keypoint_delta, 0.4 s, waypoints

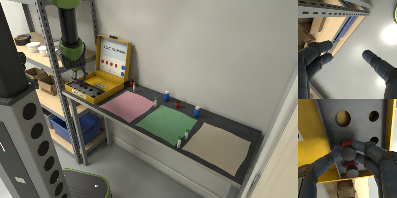R -452 652 1218, 0 100 0, -66 0 -75, 16, tips 0 -17 145, 12 16 146, -12 16 146. L -685 636 1040, 3 88 48, -6 48 -88, 50, tips 0 34 145, 12 -32 147, -12 -32 147. Base. Camera 718, 1 54 84, 100 -2 0

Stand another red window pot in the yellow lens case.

R500510500491500489509500511t500508497i500493498m500494498 L500500499500502497500497505t500500500i500500500m500500500 B500500500
